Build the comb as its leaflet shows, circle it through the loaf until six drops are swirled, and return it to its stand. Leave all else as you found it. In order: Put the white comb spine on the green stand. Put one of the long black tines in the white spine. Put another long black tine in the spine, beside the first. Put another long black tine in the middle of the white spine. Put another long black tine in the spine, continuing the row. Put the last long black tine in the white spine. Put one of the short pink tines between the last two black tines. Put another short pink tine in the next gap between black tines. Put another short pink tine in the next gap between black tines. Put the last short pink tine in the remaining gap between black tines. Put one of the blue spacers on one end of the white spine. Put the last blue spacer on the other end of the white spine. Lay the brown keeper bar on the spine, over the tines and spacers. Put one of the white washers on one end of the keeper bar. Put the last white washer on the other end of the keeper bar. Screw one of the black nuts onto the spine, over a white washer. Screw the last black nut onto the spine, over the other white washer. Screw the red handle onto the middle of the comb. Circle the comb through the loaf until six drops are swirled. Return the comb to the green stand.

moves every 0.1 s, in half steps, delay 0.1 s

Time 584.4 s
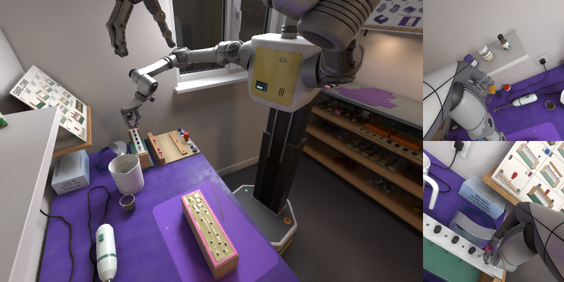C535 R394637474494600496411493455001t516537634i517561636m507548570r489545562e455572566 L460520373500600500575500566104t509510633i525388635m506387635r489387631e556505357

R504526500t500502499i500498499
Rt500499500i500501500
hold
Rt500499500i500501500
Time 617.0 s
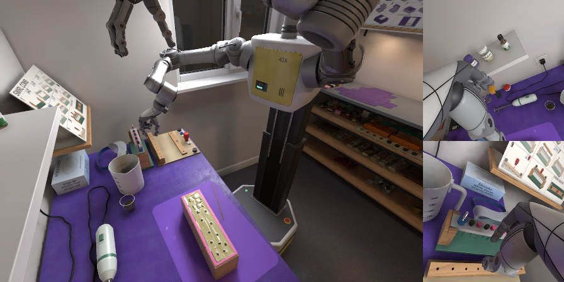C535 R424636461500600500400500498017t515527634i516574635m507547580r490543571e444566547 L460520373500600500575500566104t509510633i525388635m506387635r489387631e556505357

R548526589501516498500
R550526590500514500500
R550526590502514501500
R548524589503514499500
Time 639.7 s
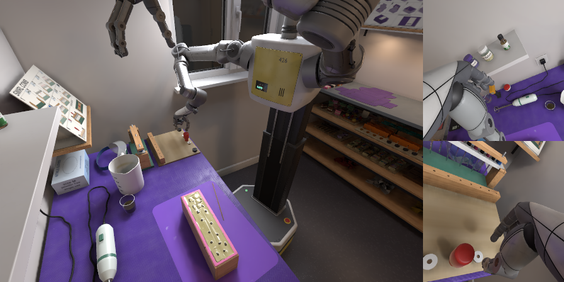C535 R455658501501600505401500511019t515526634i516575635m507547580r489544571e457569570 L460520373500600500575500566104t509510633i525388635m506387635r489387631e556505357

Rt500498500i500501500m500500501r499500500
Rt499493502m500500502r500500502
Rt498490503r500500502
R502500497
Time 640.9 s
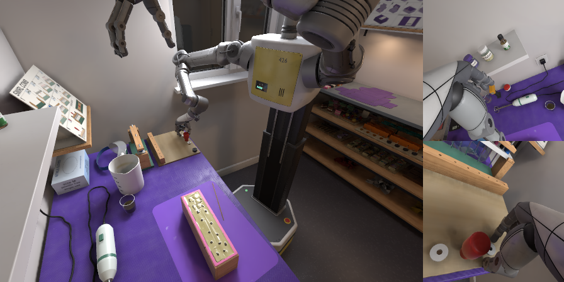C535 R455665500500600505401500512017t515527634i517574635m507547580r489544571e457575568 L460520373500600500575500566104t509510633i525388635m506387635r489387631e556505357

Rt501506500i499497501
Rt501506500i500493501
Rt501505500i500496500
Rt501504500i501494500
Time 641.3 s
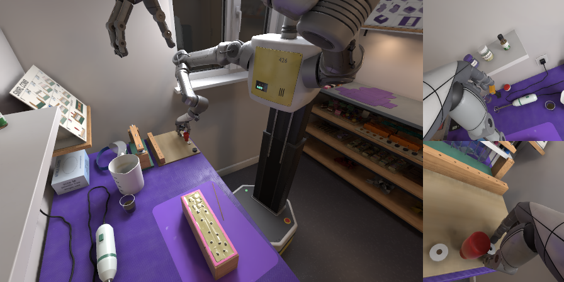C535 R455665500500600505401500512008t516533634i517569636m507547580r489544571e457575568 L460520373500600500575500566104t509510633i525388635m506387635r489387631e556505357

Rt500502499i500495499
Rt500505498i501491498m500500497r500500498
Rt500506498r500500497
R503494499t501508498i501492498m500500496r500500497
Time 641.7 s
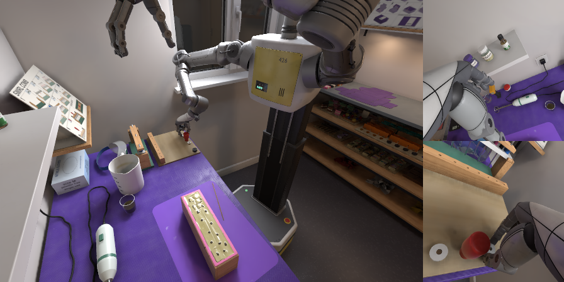C535 R455665500500600505401500512007t516534634i517567636m507547578r489544570e457575568 L460520373500600500575500566104t509510633i525388635m506387635r489387631e556505357

R503482499t501508498i501493498m500500497r500500497
R499466497t501508498m500500497r500500497
R494444494t501507498m500500497r500500497
R484428491
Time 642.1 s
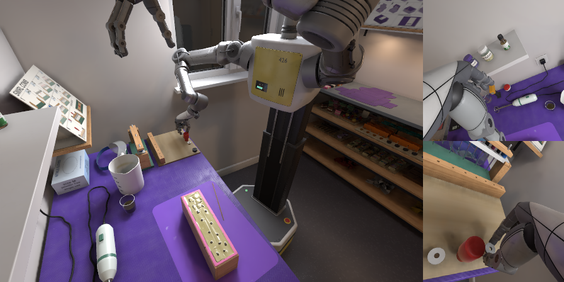C535 R454658499500600505401500512006t516534634i517566636m507547574r489544566e456570568 L460520373500600500575500566104t509510633i525388635m506387635r489387631e556505357

R467420489t501507498m500500497r500501497
R449420485500498500500
R426436484500492500500t501507499m500500497r500501498
R413454483500488500500
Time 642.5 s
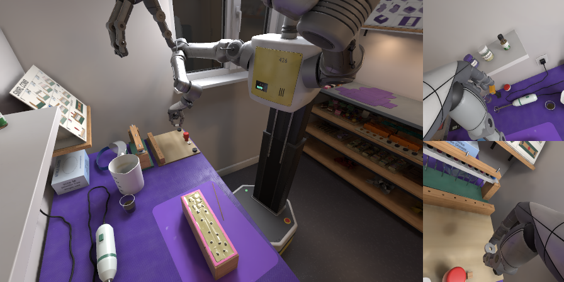C535 R443643496500600505400500509007t516534634i517566636m507547571r489545563e455556569 L460520373500600500575500566104t509510633i525388635m506387635r489387631e556505357

R403466484500486500500
R402474486500488500500
R400476485498488499500
R401476483497488501500
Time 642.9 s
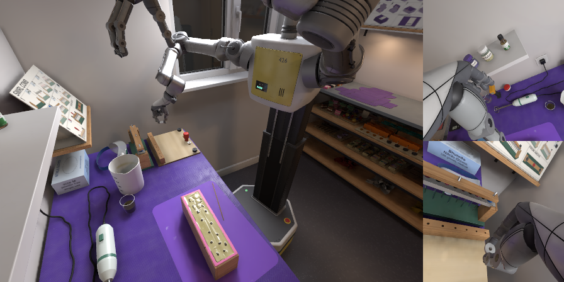C535 R421637493501600506400501500007t516534634i517566636m507547570r489545562e455549570 L460520373500600500575500566104t509510633i525388635m506387635r489387631e556505357

R401478483499488502500
R400478485499486502500
R402480486499488502500
R407480486499488502500
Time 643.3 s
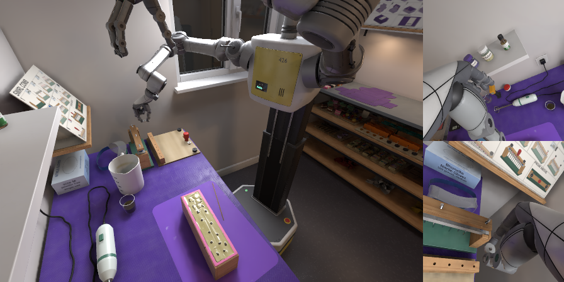C535 R399632489501600506400501490007t516534634i517566636m507547570r489545562e453550567 L460520373500600500575500566104t509510633i525388635m506387635r489387631e556505357

R425484487499490502500
R448488491498494503500
R475494495
R496496500501498503500
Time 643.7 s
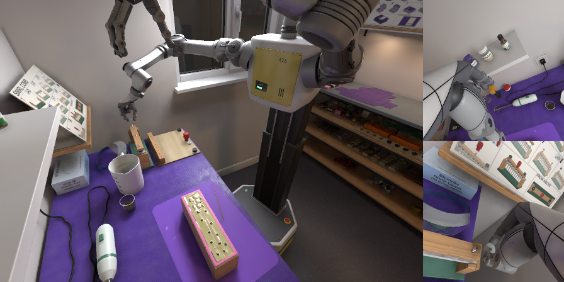C535 R386630487500600505401501485007t516534634i517566636m507547570r489545562e451552563 L460520373500600500575500566104t509510633i525388635m506387635r489387631e556505357

hold
R504500500499500502500
hold
hold
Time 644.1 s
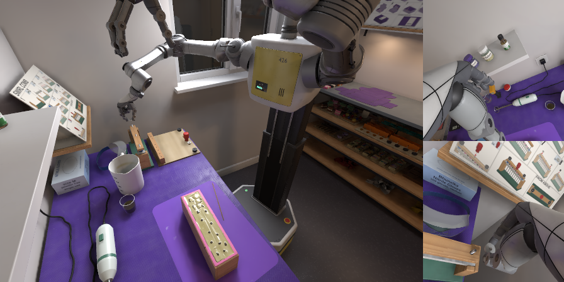C535 R386630487499600505401500485007t516534634i517566636m507547570r489545562e451552563 L460520373500600500575500566104t509510633i525388635m506387635r489387631e556505357

hold
R505498498
R511504488
R515510477
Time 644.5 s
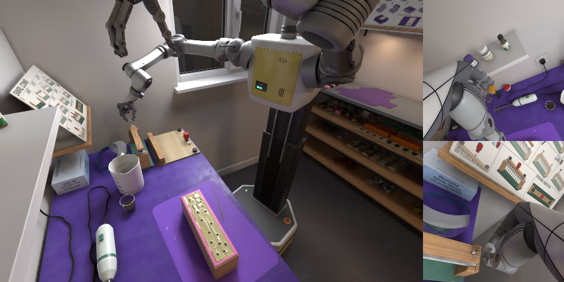C535 R387630486499600505401500485007t516534634i517566636m507547570r489545562e451552563 L460520373500600500575500566104t509510633i525388635m506387635r489387631e556505357

R515512478
R510512487
R506510497
R504510500
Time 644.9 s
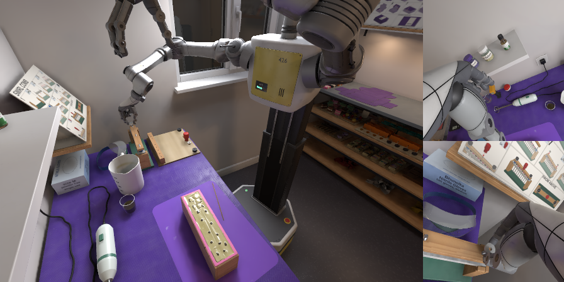C535 R389634483499600505401500485007t516534634i517566636m507547570r489545562e449555561 L460520373500600500575500566104t509510633i525388635m506387635r489387631e556505357

R504510500
R503508499
R503504499
hold
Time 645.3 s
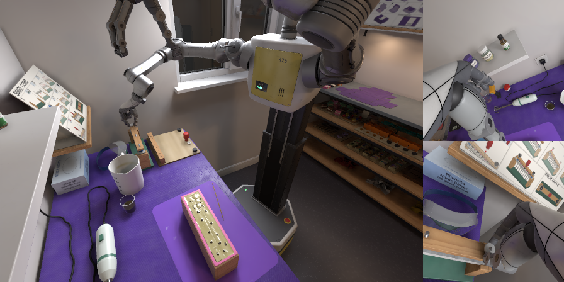C535 R389636483499600505401500485007t516534634i517566636m507547570r489545562e449556561 L460520373500600500575500566104t509510633i525388635m506387635r489387631e556505357

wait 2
Rt500504499i500497499
Rt500501500i500499500
Rt500499500i500501500
Rt500499500
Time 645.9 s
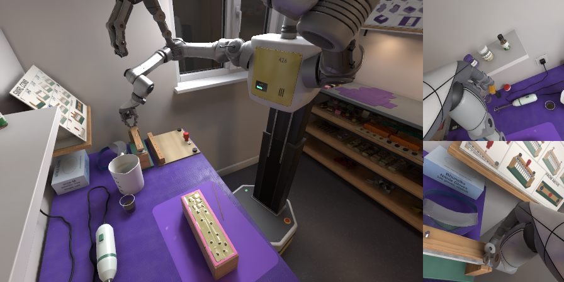C535 R389636483499600505401500485008t516533635i517568636m507547570r489545562e449556561 L460520373500600500575500566104t509510633i525388635m506387635r489387631e556505357

Rt500499500i500501500
Rt500499500
Rt500496500i500504500
hold
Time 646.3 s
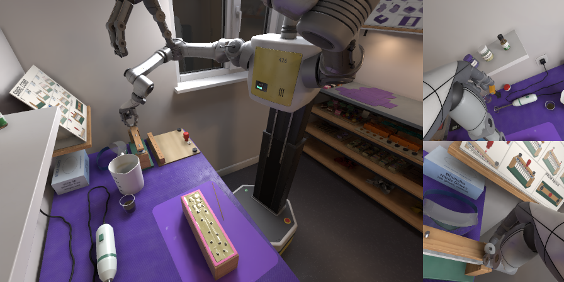C535 R389636483499600505401500485011t515531635i517569636m507547570r489545562e449556561 L460520373500600500575500566104t509510633i525388635m506387635r489387631e556505357

Rm500500502r500499503
Rm500500505r500499506
R507484499t500499500i500502500m500500504r500499506
R516462500r500500505
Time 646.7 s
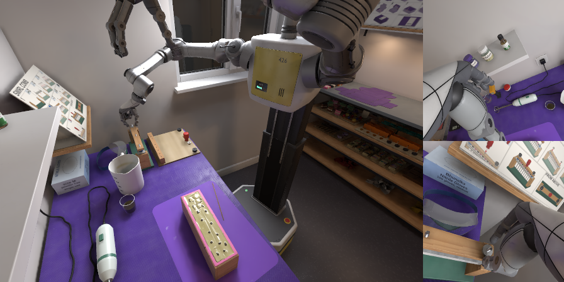C535 R389635483499600505401500485015t515528634i517573636m507547574r489544568e449556561 L460520373500600500575500566104t509510633i525388635m506387635r489387631e556505357

R542458499504500500500t500499500m500500502r500500503
R577474498507502499500m500500502r500500502
R599494496509502500500m500500502
R604510494509502500500m500500502
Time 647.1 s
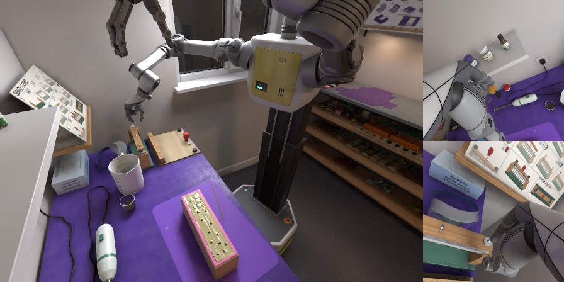C535 R403629483498600509401500486017t515528634i517574636m507547576r489544571e451551563 L461520373500600500575500566104t509510633i525388635m506387635r489387631e556505357

R603522496509502500500m500500502
R603532496510502499500m500500502
R601536495510502499500m499500502e485530473
R601536495509502500500m499500502e485538466
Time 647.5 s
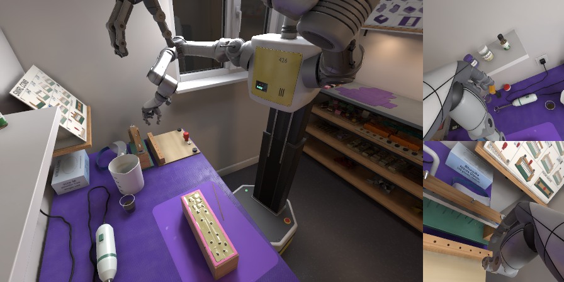C535 R424636482498599515401500487017t515528634i517574636m507547578r489544571e449555561 L460520373500600500575500566104t509510633i525388635m506387635r489387631e556505357

R601536495509502500500e487554463
R601538495510504499500
R601538495510504499500
R601538495509502500500
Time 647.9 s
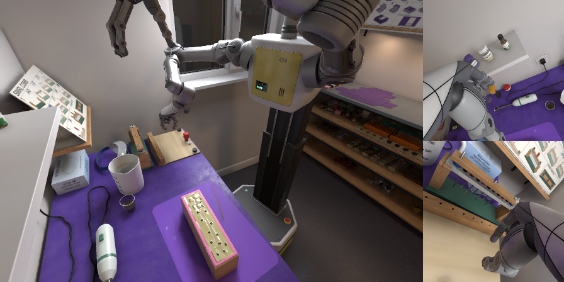C535 R445644482498598521401500490017t515528634i517574636m506547580r489544571e447567553 L460520373500600500575500566104t509510633i525388635m506387635r489387631e556505357

R596546497509502500500e491572442
R587558501507502499500e487552433
R570560505507500499500e488536436
R544552507e493524455
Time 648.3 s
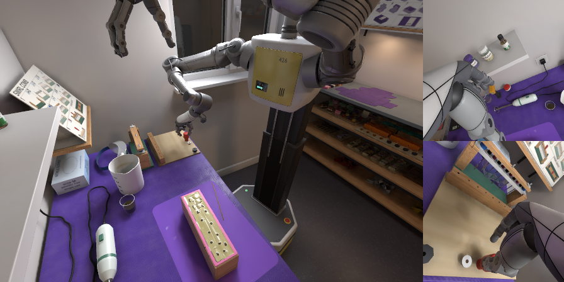C535 R463655482497597525400500490017t515528634i517574636m506547580r489544571e445579541 L460520373500600500575500566104t509510633i525388635m506387635r489387631e556505357

R524536507e498514476
R511516504e499504490
Re497498496
hold
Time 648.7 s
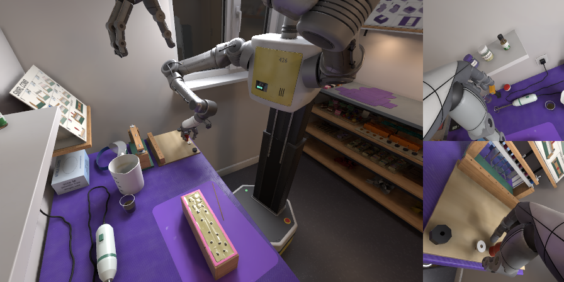C535 R466660483498596526400500490017t515528634i517574636m506547580r489544571e444581538 L460520373500600500575500566104t509510633i525388635m506387635r489387631e556505357

hold
hold
hold
R503498499
hold
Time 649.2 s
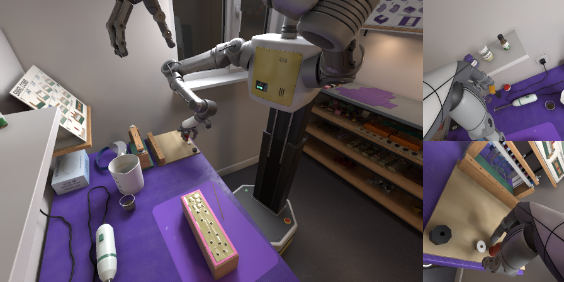C535 R466660483498596526400500490017t515528634i517574636m506547580r489544571e444581537 L460520373500600500575500566104t509510633i525388635m506387635r489387631e556505357

hold
R500508491
R499516486499500502500e496504479
R500520488e493500475
R501518494e497502480
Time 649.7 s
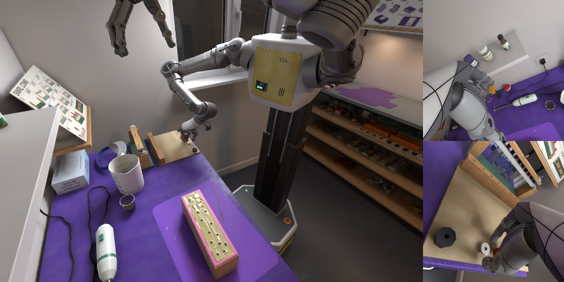C535 R465664481497597526400500490017t515528634i517574636m506547580r489544571e444582534 L460520373500600500575500566104t509510633i525388635m506387635r489387631e556505357

R503510499e498500492
hold
hold
Rt500503500i499497500
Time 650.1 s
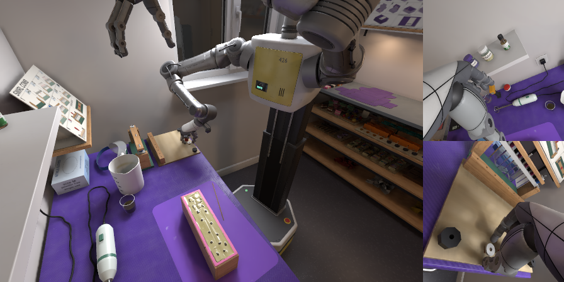C535 R465665481497597526400500490017t515528634i517574636m506547580r489544571e444582533 L460520373500600500575500566104t509510633i525388635m506387635r489387631e556505357

Rt501506500i499494500
Ri500493500
Rt501505500i501493500
Rt500502499i500495499
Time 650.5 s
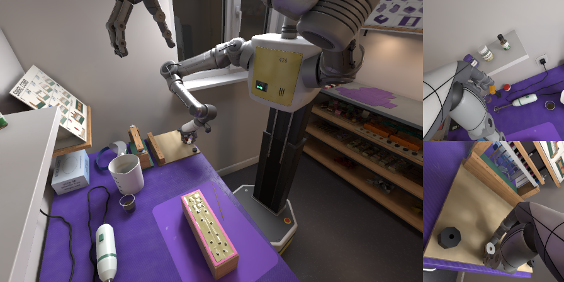C535 R465665481497597526400500490008t516533635i517568636m506547580r489544571e444582533 L460520373500600500575500566104t509510633i525388635m506387635r489387631e556505357

Rt501507498i501491497m500500498r500500498
R503498499t501508498m501500496r500500497
R503484499t501506499i501496499r500500497e492482491
R501468498t500505499m500500497r500500497e482460483
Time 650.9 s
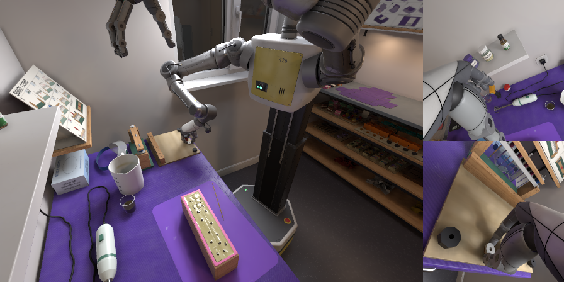C535 R465664481497597526400500490007t516534634i517566635m507547576r489544568e443581532 L460520373500600500575500566104t509510633i525388635m506387635r489387631e556505357

R494448494m500500497r500501497e479440477
R487432490i500496499e478426483
R473422483e484426496
R460420473t500505499i500495499
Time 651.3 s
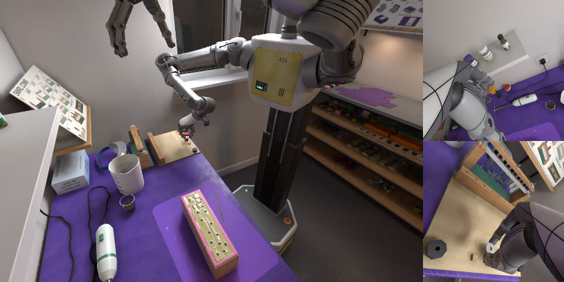C535 R461651479497597525400500490007t516534634i517567636m507547574r489545565e439566530 L460520373500600500575500566104t509510633i525388635m506387635r489387631e556505357

R445432460
R432450450501498498500i501496499
R424464443
R422472440499498502500
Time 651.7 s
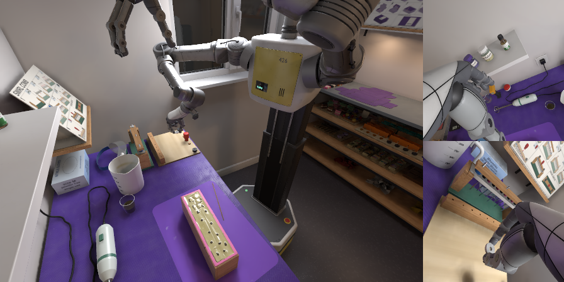C535 R447639468498596526401501489007t516534634i517567636m507547573r489545565e438555529 L460520373500600500575500566104t509510633i525388635m506387635r489387631e556505357

R422476440499496502500
R424476439i500495499
R424478439t500506498i500494498m500501499r500500499
R422478440499498502500t501507498i501492498
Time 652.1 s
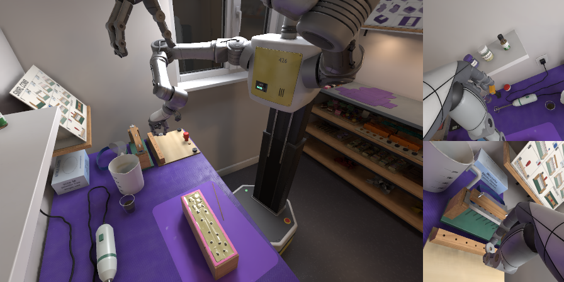C535 R429635455498596526401501488007t516534634i516567636m507547573r489545565e437552524 L460520373500600500575500566104t509510633i525388635m506387635r489387631e556505357

R421478441499496502500t501508498m500501498r500501498
R425478442t501508498i501492498m500500498r500501498
R440482452t501508498m500500498
R457486467498498503500t501508498r500500499
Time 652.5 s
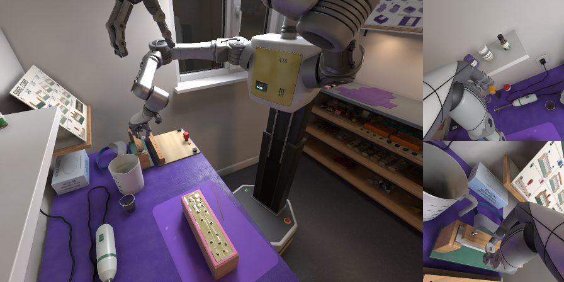C535 R413630443498596527401501486007t516534634i517566636m507548571r489546563e436551516 L460520373500600500575500566104t509510633i525388635m506387635r489387631e556505357

R479492484
R497496496499498502500
R504498500t500507498i501493498
Rt500505499i501495499m500500501r500500501
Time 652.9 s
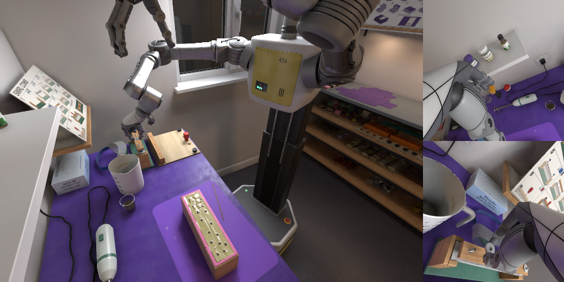C535 R409630441496596526401500485007t516534634i517566636m507548570r489545562e436551515 L460520373500600500575500566104t509510633i525388635m506387635r489387631e556505357

Rt500505499
Rm500500502r500499502
R507502492t500505499
R515508481
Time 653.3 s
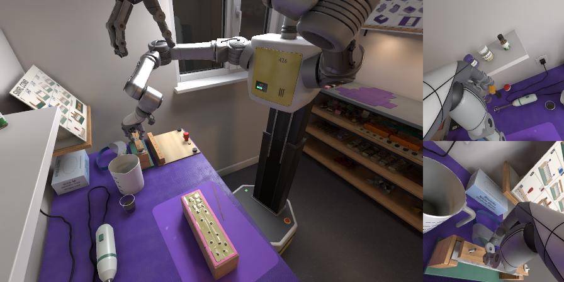C535 R410630440496596526401500485007t516534634i517567636m507548572r489545564e436551514 L460520373500600500575500566104t509510633i525388635m506387635r489387631e556505357

R519512479
R514512483
R507512492
R505510498
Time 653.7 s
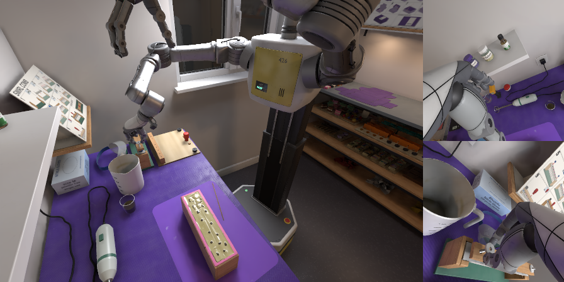C535 R412633437496596526401500485007t516534634i517567636m507548572r489545564e436554510 L460520373500600500575500566104t509510633i525388635m506387635r489387631e556505357

R504510500
R503510499
R503508499m499499501r500500501
hold
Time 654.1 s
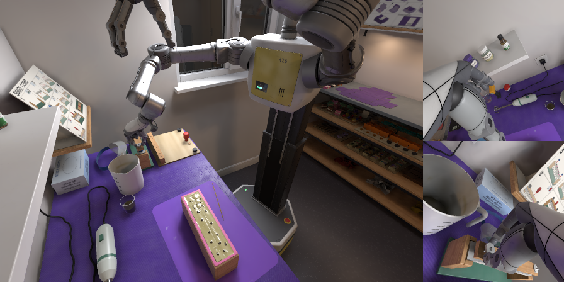C535 R412636437496596526401500485007t516534634i517567636m507548573r489544565e436555510 L460520373500600500575500566104t509510633i525388635m506387635r489387631e556505357

hold
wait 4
R504496500
hold
hold
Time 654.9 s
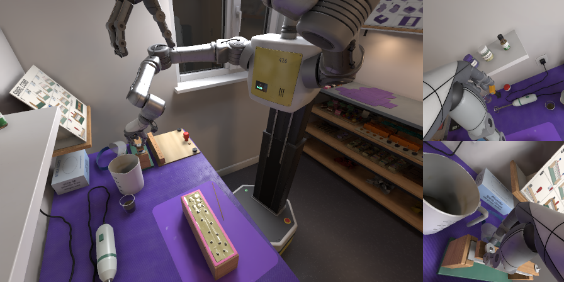C535 R412636437496596526401500485007t516534634i517567636m507547573r489545565e436555510 L460520373500600500575500566104t509510633i525388635m506387635r489387631e556505357

hold
Rt500503499i500497499
Rt500499500i500499500
Ri500501500
hold
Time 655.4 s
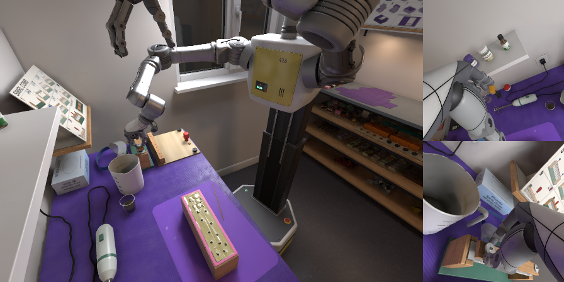C535 R412636437496596526401500485008t516533634i517567636m507547573r489545565e436555510 L460520373500600500575500566104t509510633i525388635m506387635r489387631e556505357

Rt500499500i500501500
R503498502i500502500
Rt499495500i499505500
Rt499496500m500500502r500499503
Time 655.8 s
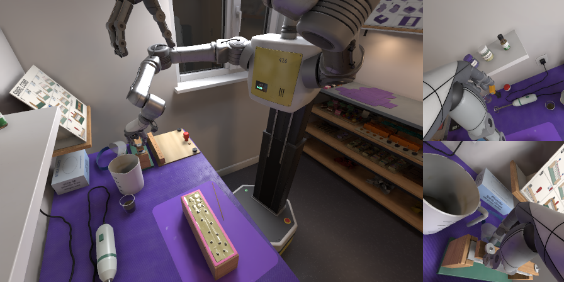C535 R412636437496596526401500485010t515532634i517569636m507547573r489545565e436555510 L460520373500600500575500566104t509510633i525388635m506387635r489387631e556505357

Rt500498500m500500505r500499504
Ri500500499m500500505r500499504
Rm500500502r500500503
Rm500500502
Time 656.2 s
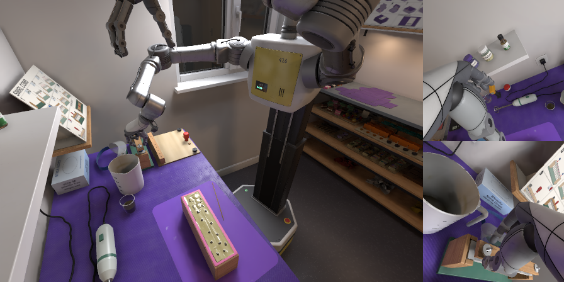C535 R412636437496596526401500485015t515529634i516573636m507547578r489543570e436555510 L460520373500600500575500566104t509510633i525388635m506387635r489387631e556505357

R503488499m500500502
R503474499
R504464500
R504464500
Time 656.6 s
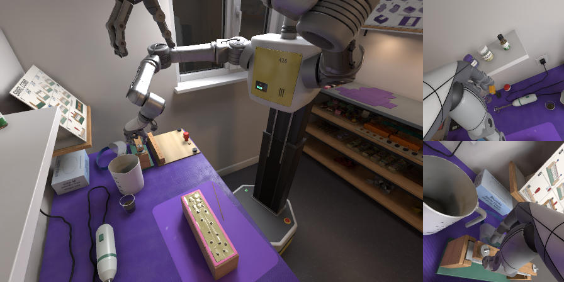C535 R412633437496596526401500485014t515529634i517573635m507547580r489544571e436553511 L460520373500600500575500566104t509510633i525388635m506387635r489387631e556505357

R503472499
R503486499
R504496500500500500500
hold
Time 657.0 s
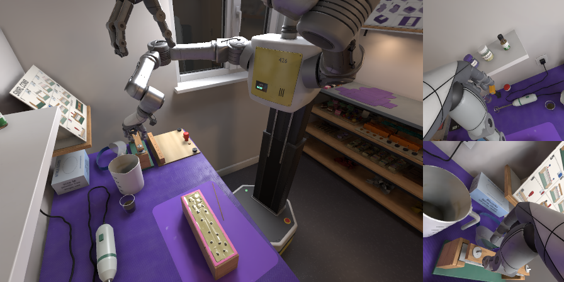C535 R412628437496597526401500485014t515529634i517572635m507547580r489544571e436551511 L460520373500600500575500566104t509510633i525388635m506387635r489387631e556505357

hold
Rt500499500i500502501m500500501
Rt498491502i500512503m499501511
Rt496477502i502521502m498515537
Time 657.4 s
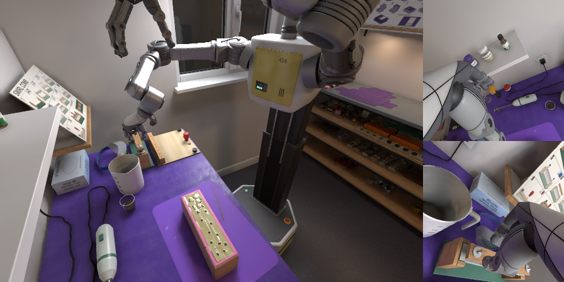C535 R412628437496597526401500485019t514526635i517577637m506546583r489544571e436551511 L460520373500600500575500566104t509510633i525388635m506387635r489387631e556505357

Rt495468499i505529499m498539549
Rt496472496i505524497m500561538
Ri507517497m502549516
Rm502527502
